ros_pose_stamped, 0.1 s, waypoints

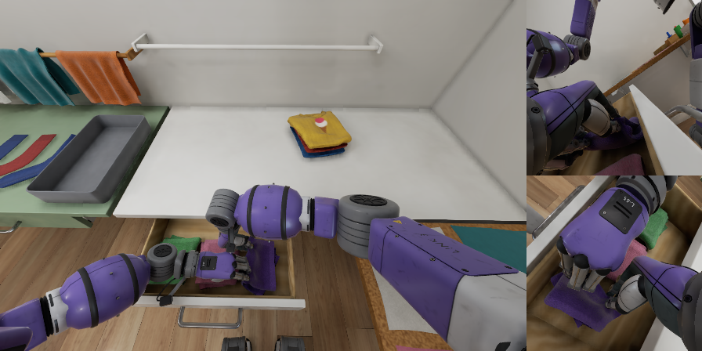R 338 52 748, -1 -62 -79, 0 79 -62, 1, tips 17 33 125, 21 50 126, 4 48 126, -12 47 121. L 254 54 751, 0 -61 -79, 0 79 -61, 0, tips 13 -37 124, 21 -52 126, 2 -51 127, -12 -48 122. Base. Head 0 52. Camera 141 0 1356, 62 0 -78, 0 -100 0
right_pose: {position: {x: 0.3381, y: 0.0521, z: 0.7484}, orientation: {x: -0.001, y: -0.945, z: 0.326, w: 0.002}}
right_gripper: {position: 0.0007}
right_thumb: {thumb_x: 0.0166, thumb_y: 0.0335, thumb_z: 0.1249}
right_index: {index_x: 0.0212, index_y: 0.0503, index_z: 0.1257}
right_middle: {middle_x: 0.0042, middle_y: 0.0481, middle_z: 0.1257}
right_ring: {ring_x: -0.0123, ring_y: 0.0471, ring_z: 0.1215}
left_pose: {position: {x: 0.2542, y: 0.0538, z: 0.7513}, orientation: {x: 0.000, y: -0.946, z: 0.323, w: 0.001}}
left_gripper: {position: 0.0000}
left_thumb: {thumb_x: 0.0131, thumb_y: -0.0367, thumb_z: 0.1245}
left_index: {index_x: 0.0209, index_y: -0.0523, index_z: 0.1262}
left_middle: {middle_x: 0.0022, middle_y: -0.0508, middle_z: 0.1273}
left_ring: {ring_x: -0.0123, ring_y: -0.0477, ring_z: 0.1218}
base: {forward: 0.0000, left: 0.0000, turn_left: 0.000}
head: {pan: 0.000, tilt: 0.902}

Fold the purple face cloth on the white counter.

right_pose: {position: {x: 0.3389, y: 0.0500, z: 0.7510}, orientation: {x: -0.001, y: -0.941, z: 0.340, w: 0.002}}
right_gripper: {position: 0.0000}
right_thumb: {thumb_x: 0.0202, thumb_y: 0.0741, thumb_z: 0.1034}
right_index: {index_x: 0.0183, index_y: 0.0247, index_z: 0.1121}
right_middle: {middle_x: 0.0051, middle_y: 0.0365, middle_z: 0.1189}
left_pose: {position: {x: 0.2550, y: 0.0526, z: 0.7540}, orientation: {x: 0.000, y: -0.941, z: 0.338, w: 0.001}}
left_thumb: {thumb_x: 0.0204, thumb_y: -0.0769, thumb_z: 0.1034}
left_index: {index_x: 0.0189, index_y: -0.0273, index_z: 0.1138}
left_middle: {middle_x: 0.0053, middle_y: -0.0350, middle_z: 0.1186}
left_ring: {ring_x: -0.0122, ring_y: -0.0472, ring_z: 0.1216}
base: {forward: 0.0000, left: 0.0001, turn_left: 0.000}
head: {pan: 0.000, tilt: 0.903}
